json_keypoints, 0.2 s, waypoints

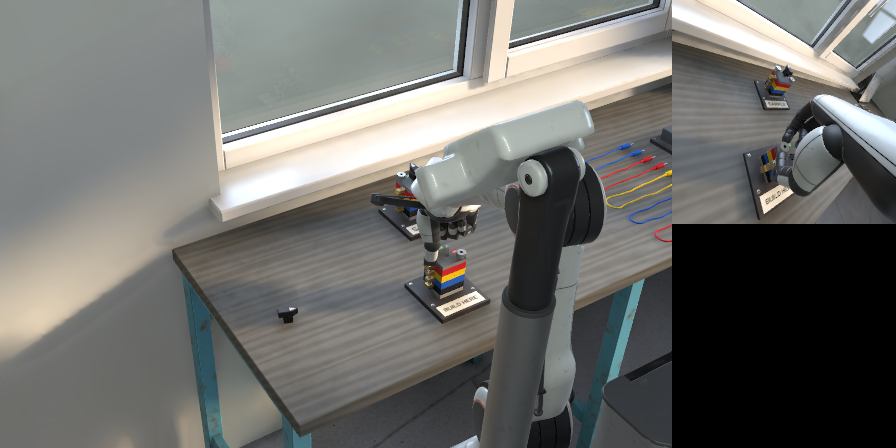R 538 -195 95, 3 -4 -100, 72 -69 5, 8, tips 25 45 154, 26 86 156, 9 64 98, -14 59 88, -30 58 79. Base. Camera -514 642 1128, 70 -41 -59, -50 -86 0
{"arm": {"points": [535.2, -190.0, 214.5, 528.1, -185.3, 94.0, 548.3, -204.7, 95.3], "thumb": [24.8, 45.2, 153.6], "index": [26.0, 85.6, 155.8], "middle": [9.1, 63.5, 98.5], "ring": [-13.8, 59.5, 87.9], "little": [-30.4, 58.0, 79.0]}, "base": [0.0, 0.0, 0.000]}

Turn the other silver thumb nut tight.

{"arm": {"points": [535.2, -190.1, 214.8, 527.8, -185.2, 94.2, 548.6, -205.1, 95.6], "thumb": [16.8, 45.2, 153.6], "index": [33.0, 85.6, 155.8], "middle": [9.0, 63.5, 98.6], "ring": [-13.8, 59.5, 88.1], "little": [-30.0, 58.0, 79.0]}, "base": [0.1, 0.1, 0.000]}
